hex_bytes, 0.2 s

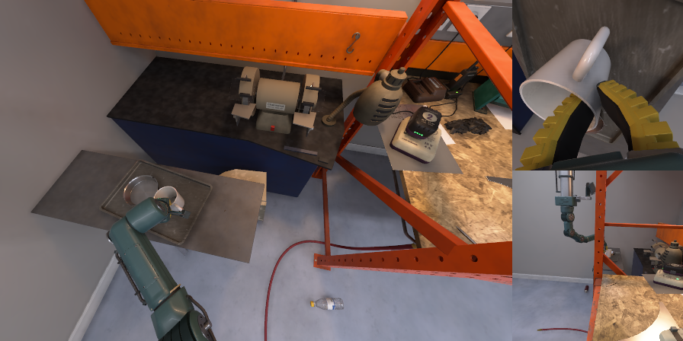R -349 668 185, -28 91 31, 11 35 -93, 2. Base. Head 10 62. Camera 772, 0 88 47, 100 0 0

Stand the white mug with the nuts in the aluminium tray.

82C8478C5800800800FEC800800800800800
